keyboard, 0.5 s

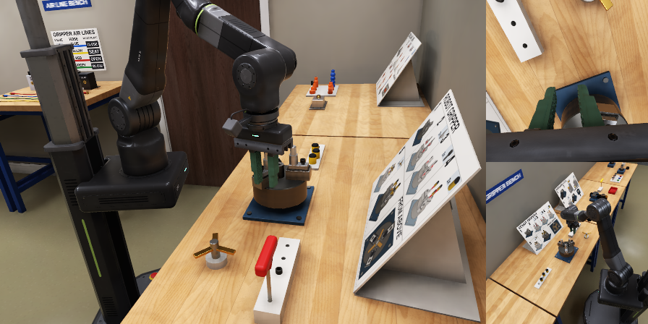R 18 352 683, 1 100 1, -83 0 56, 26. Base. Camera 495, -3 41 91, 100 8 0

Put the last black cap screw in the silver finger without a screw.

> d7 f42 s111 q15
